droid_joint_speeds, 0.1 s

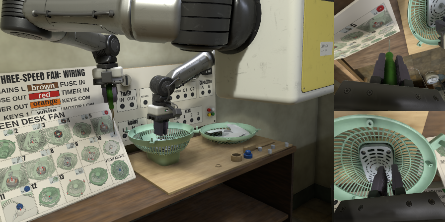R joints 86 16 -112 92 -100 62 -106, 509 -12 145, 8 6 -100, -11 99 6, 13. L joints 99 35 -107 98 96 -78 27, 543 163 294, 0 0 -100, -56 -83 0, 19. Torso joints 430. Base. Camera -314 591 431, 77 -60 -20, -62 -78 -6

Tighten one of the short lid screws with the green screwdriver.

[-0.03, 0.53, 0.21, 0.72, -0.83, -0.25, 1.92, 0.68, 0.00, -0.05, 0.01, -0.02, 0.00, 0.00, 0.12, 0.87, 0.000, 0.000, 0.000, 0.00]
